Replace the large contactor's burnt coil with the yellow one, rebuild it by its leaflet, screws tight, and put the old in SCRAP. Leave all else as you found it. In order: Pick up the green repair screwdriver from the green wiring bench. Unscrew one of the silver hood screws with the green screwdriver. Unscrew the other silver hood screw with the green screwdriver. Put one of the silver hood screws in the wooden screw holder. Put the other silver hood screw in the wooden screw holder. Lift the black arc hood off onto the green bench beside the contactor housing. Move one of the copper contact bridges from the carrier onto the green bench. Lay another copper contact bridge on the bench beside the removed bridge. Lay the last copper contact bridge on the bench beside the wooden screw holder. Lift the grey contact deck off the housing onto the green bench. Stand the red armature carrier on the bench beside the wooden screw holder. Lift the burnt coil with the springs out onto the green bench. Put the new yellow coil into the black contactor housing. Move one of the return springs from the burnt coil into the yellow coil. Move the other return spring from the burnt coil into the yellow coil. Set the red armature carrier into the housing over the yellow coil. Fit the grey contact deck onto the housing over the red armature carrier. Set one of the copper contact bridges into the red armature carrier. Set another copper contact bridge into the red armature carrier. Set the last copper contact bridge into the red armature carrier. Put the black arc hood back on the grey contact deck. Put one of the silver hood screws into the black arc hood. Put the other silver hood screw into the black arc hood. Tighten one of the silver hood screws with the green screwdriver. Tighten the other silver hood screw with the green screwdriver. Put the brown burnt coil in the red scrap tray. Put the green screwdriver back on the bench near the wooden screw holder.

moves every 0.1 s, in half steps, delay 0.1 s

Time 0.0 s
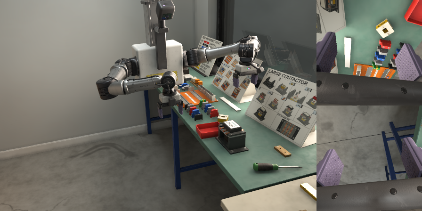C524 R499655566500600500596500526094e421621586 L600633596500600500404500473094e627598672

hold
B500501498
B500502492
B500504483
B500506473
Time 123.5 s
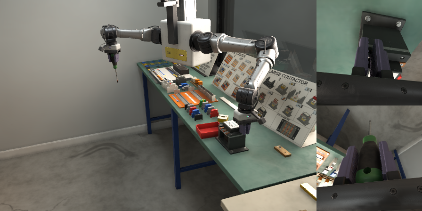C524 R414616700500600500408500539032e399580780 L583668534500600500403500474008e624586595

L526464489
L551480479
L574502471
L587520466
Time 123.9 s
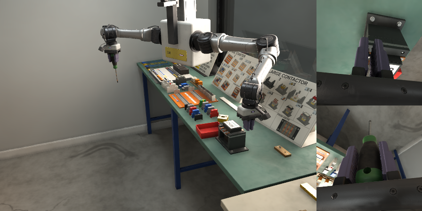C524 R414616700500600500408500539032e399580780 L590662531499600500403500474008e626585597

L590532465
L587536466
L585540465
L585544467
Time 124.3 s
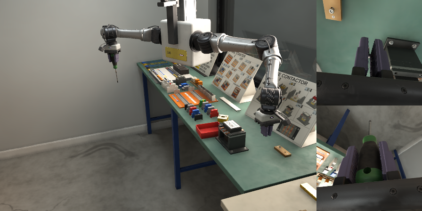C524 R414616700500600500408500539032e399580780 L609669523499600500403499474008e623588594

L578550471
L567550474
L544544480
L522536489
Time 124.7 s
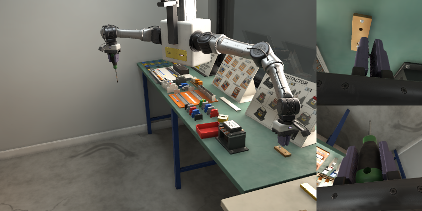C524 R414616700500600500408500539032e399580780 L626680516499600500403499474008e614596588

L509522496
hold
hold
hold
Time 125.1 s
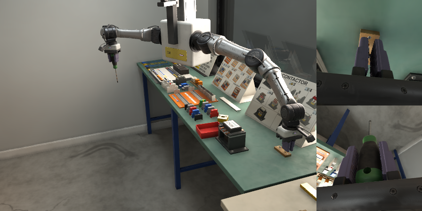C524 R414616700500600500408500539032e399580780 L627683516500600500403500474008e611599586

L497502501
L497504501
L499506502
L500508500
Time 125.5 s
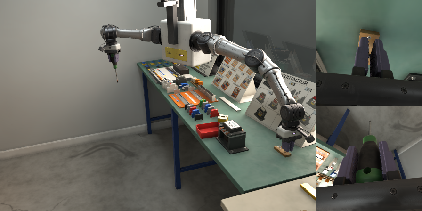C524 R414616700500600500408500539032e399580780 L627684516500600500403500474008e611599586

L500508500
L500508500
L500510500
L500512500
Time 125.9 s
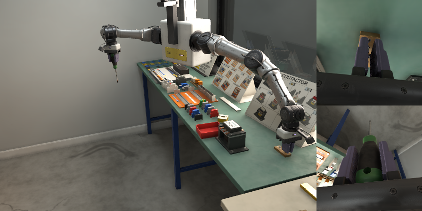C524 R414616700500600500408500539032e399580780 L627686516500600500403500474008e610601586

L500510500
L500508500
hold
hold
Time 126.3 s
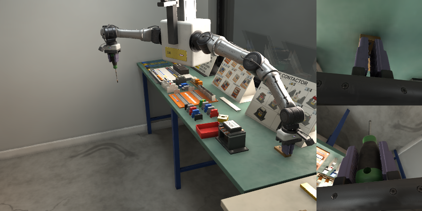C524 R414616700500600500408500539032e399580780 L627687516500600500403500474008e609602585

hold
L500502500500500500512
hold
hold
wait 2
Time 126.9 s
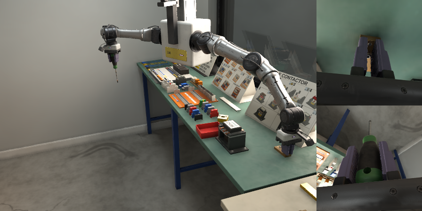C524 R414616700500600500408500539032e399580780 L627688516500600500403500474019e609603585

hold
L497488501
L496468503
L484450510500500500540
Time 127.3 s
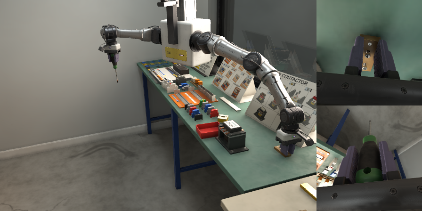C524 R414616700500600500408500539032e399580780 L626685516500600500403500474020e611600586

L459440522500500500540
L438440533500500500540
L425446540500500500540e556462545
L419452544500500500540e547474540
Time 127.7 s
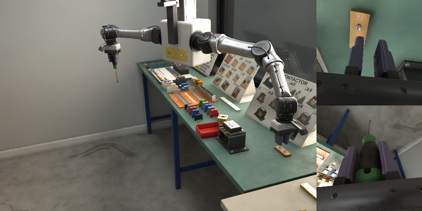C524 R414616700500600500408500539032e399581780 L617673521500600500403500474022e624588595

L416458544502500501540
L415462546502500501536
L413466547
L413468547
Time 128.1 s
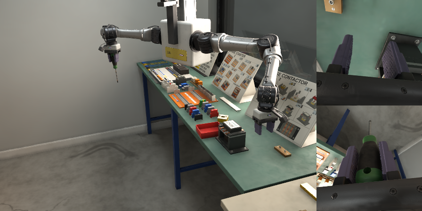C524 R414616700500600500408500539032e399580780 L597663533501600499403500474063e629584600

L412472549
L413478547
L416484544
L431494537
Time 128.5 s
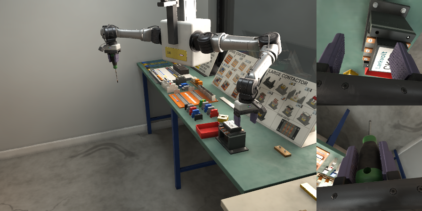C524 R414616700500600500408500539032e399580780 L581658542500600499403500474072e629583600

L452506527
L474510516
L490506506
hold
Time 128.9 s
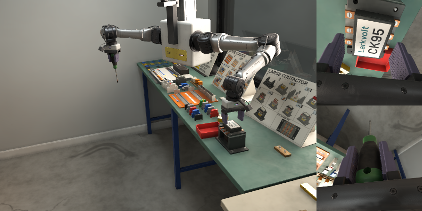C524 R414616700500600500408500539032e399580780 L572659547500600500403500474072e628584599

hold
L498518499
L498534499
L498538499
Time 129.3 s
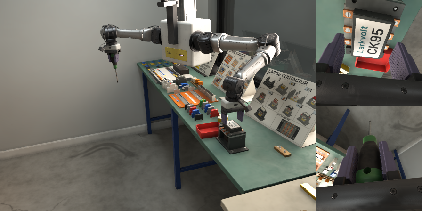C524 R414616700500600500408500539032e399580780 L572662547500600500403500474072e627584598

L500532500
L502520501
hold
hold
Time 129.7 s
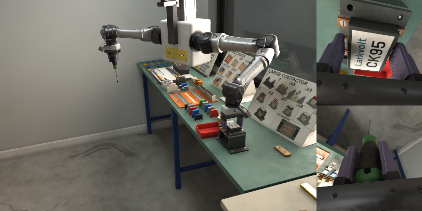C524 R414616700500600500408500539032e399580780 L572667547500600500403500474072e626585597

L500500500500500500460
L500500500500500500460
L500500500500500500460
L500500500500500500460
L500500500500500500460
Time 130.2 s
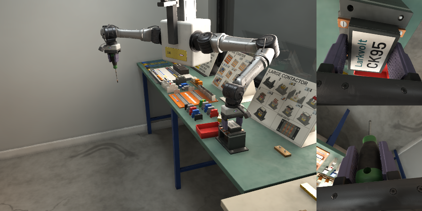C524 R414616700500600500408500539032e399580780 L572667547500600500403500474058e626585597

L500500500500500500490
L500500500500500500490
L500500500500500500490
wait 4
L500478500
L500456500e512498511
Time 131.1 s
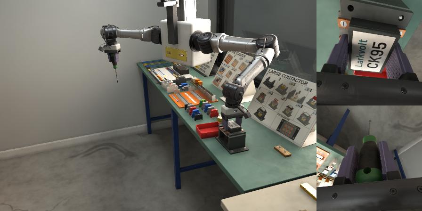C524 R414616700500600500408500539032e399580780 L572666547500600500403500474058e626585597

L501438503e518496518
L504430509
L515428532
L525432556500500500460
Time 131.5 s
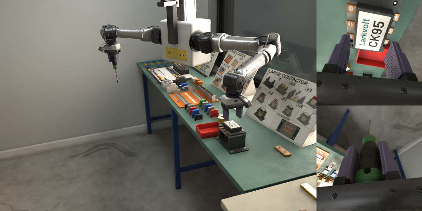C524 R414616700500600500408500539032e399580780 L573651550500600500403500474047e631582603

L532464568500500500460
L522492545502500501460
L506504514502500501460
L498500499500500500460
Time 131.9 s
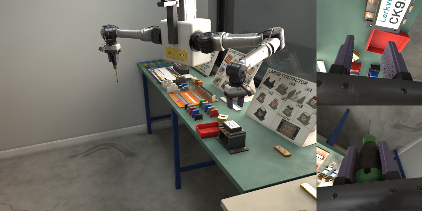C524 R414616700500600500408500539032e399580780 L578647559500600500403500474032e638579610

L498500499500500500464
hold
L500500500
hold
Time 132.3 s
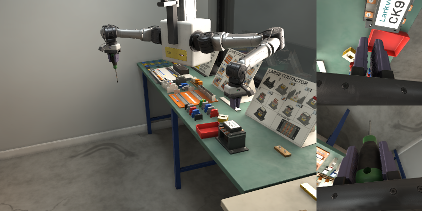C524 R414616700500600500408500539032e399580780 L578647559500600500403500474000e637579610

L499500497500500500540
L494512486500500500540
L488526471500500500540
L480540456500500500540
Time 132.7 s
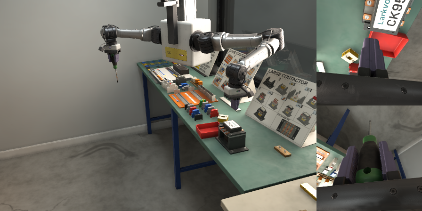C524 R414616700500600500408500539032e399580780 L576649556500600500403500474004e635580607

L477548450500500500540
L481546459500500500540
L489536474500500500540
L496520487500500500540
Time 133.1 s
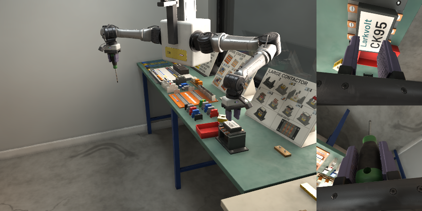C524 R414616700500600500408500539032e399580780 L572659547500600500403500474040e628584599

L500506496498500499532
L500500500
L499500502500500500500
hold
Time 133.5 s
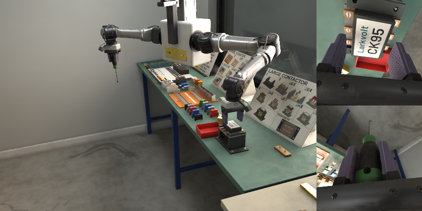C524 R414616700500600500408500539032e399580780 L572660547500600500403500474072e628584599

hold
L500516500
L500532500
L498538499
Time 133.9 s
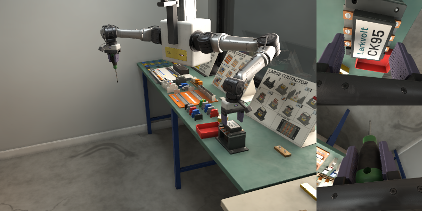C524 R414616700500600500408500539032e399580780 L572663547500600500403500474072e627584598

L498532499
L500518500
hold
L500500500
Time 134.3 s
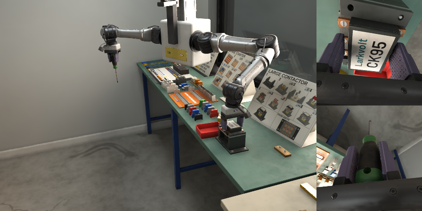C524 R414616700500600500408500539032e399580780 L572667547500600500403500474072e626585597

L500500500500500500460
L500500500500500500460
L500500500500500500460
L500500500500500500460
L500500500500500500460
L500500500500500500490
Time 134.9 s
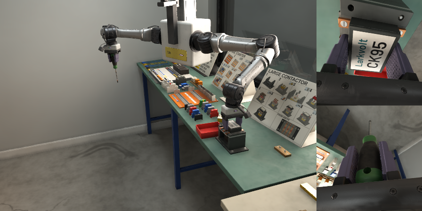C524 R414616700500600500408500539032e399580780 L572667547500600500403500474057e626585597

L500500500500500500490
L500500500500500500490
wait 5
L500480500
L500458500
L503440504
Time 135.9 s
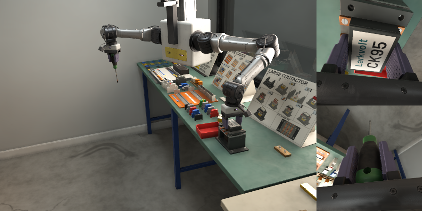C524 R414616700500600500408500539032e399580780 L572662547500600500403500474057e627584598

L506434510
L517434533e533488537
L526442559
L536472579
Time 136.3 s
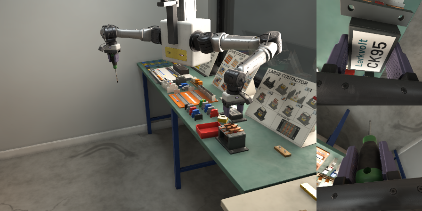C524 R414616700500600500408500539032e399580780 L575649554500600500403500474057e634581606

L541504586
L539532586
L536552577
L530570568e517494532
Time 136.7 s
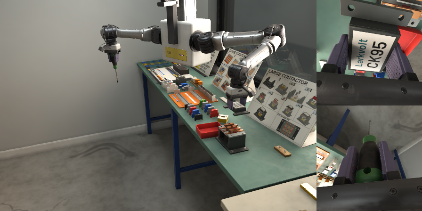C524 R414616700500600500408500539032e399580780 L584655572500600500403500474057e642575618

L525580556e509502514
L521588542e496508491
L516592531e490514477
L508588520e485522468
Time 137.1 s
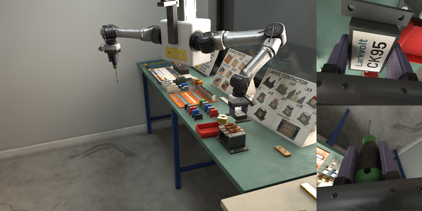C524 R414616700500600500408500539032e399580780 L589676582500600500403500474057e642577617

L503576511
L503556504
L502536501
L500518500
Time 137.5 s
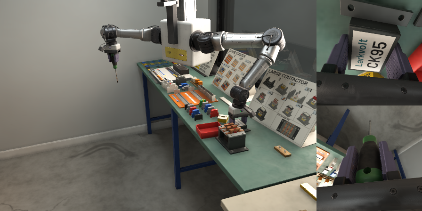C524 R414616700500600500408500539032e399580780 L590687583500600500403500474057e638581611

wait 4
L500500500500500500510
hold
hold
hold
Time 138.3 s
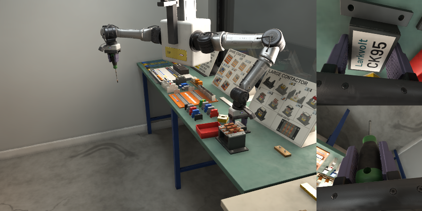C524 R414616700500600500408500539032e399580780 L590688583500600500403500474061e638581610

hold
hold
L500496500
L500480500
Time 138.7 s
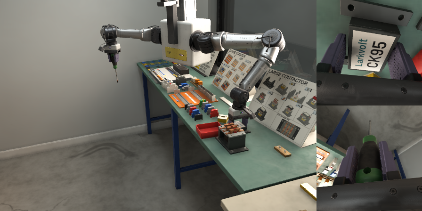C524 R414616700500600500408500539032e399580780 L589687583500600500403500474067e638581610

L497460496500500500492
L490442481
L478432464e510496516
L467432447
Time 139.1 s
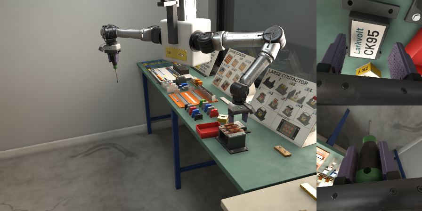C524 R414616700500600500408500539032e399580780 L587676579500600500403500474067e640578614

L460438439
L454444431
L454448429
L455456430
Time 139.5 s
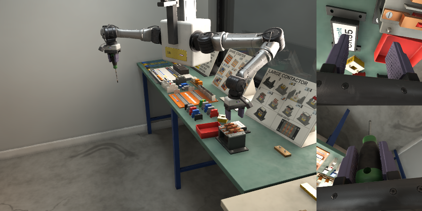C524 R414616700500600500408500539032e399580780 L578663565500600500403500474059e636581609

L460468434
L468486449
L478502468
L489506486
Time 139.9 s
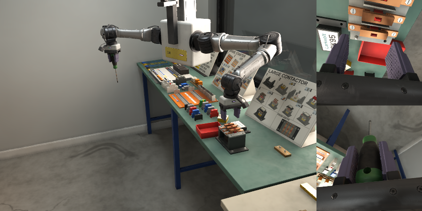C524 R414616700500600500408500539032e399580780 L570660554500600500403500474059e630584601

hold
hold
hold
L500518500
L500534500
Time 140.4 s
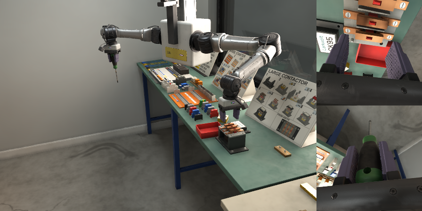C524 R414616700500600500408500539032e399580780 L570661553500600500403500474059e630584600

L500538500
L502532501
L502518501
L500506500
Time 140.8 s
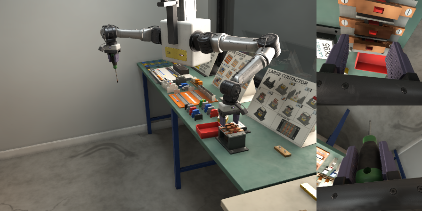C524 R414616700500600500408500539032e399580780 L570667554500600500403500474059e628585599

hold
L500500500500500500460
L500500500500500500460
L500500500500500500460
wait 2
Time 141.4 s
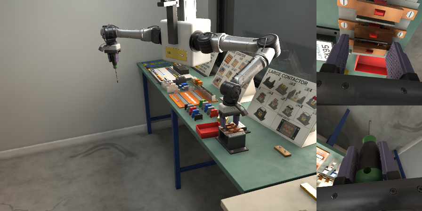C524 R414616700500600500408500539032e399580780 L570668553500600500403500474051e628585599

L500500500500500500460
L500500500500500500490
L500500500500500500490
L500500500500500500490
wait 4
L500480500
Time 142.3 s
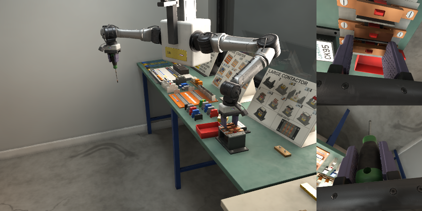C524 R414616700500600500408500539032e399580780 L570668553500600500403500474047e628585599

L507462499e518496518
L538468497e527492530
L571492494e528490533
L590518491
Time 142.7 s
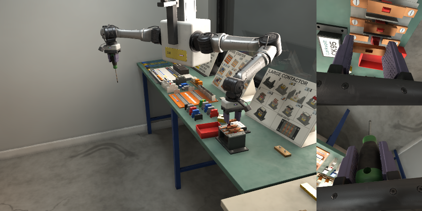C524 R414616700500600500408500539032e399580780 L580663552500600500403500474047e633583604

L595538491
L595550491
L592554491
L588558491
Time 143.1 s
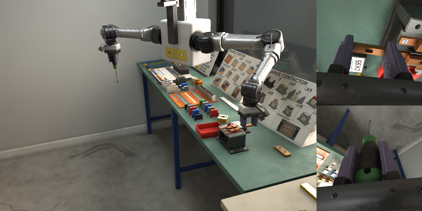C524 R414616700500600500408500539032e399580780 L598672550500600500403500474047e636582608

L583562491
L572562492e494518490
L557558494
L535548498
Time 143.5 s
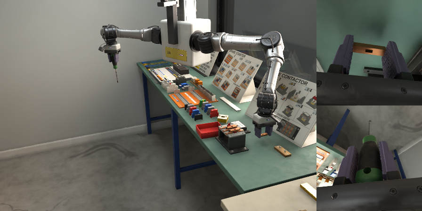C524 R414616700500600500408500539032e399580780 L615687548500600500403500474047e634585606

L514536498
L503518499
hold
L500500500
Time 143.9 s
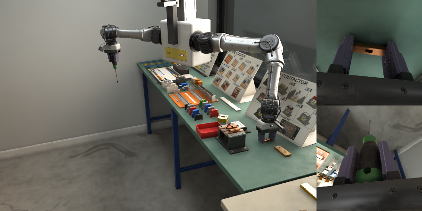C524 R414616700500600500408500539032e399580780 L616691548500600500403500474047e632586603

hold
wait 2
L500500500500500500510
hold
hold
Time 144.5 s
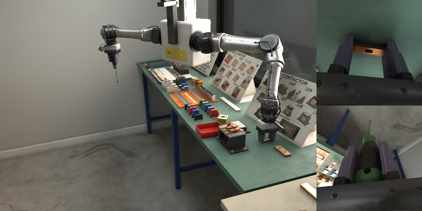C524 R414616700500600500408500539032e399580780 L616691548500600500403500474050e632586603

hold
hold
hold
L498486499
L496464500
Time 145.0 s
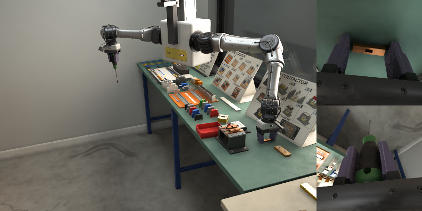C524 R414616700500600500408500539032e399580780 L615690548500600500403500474057e633586604

L480442499500500500503
L454428498
L428426496
L412430495e503496504
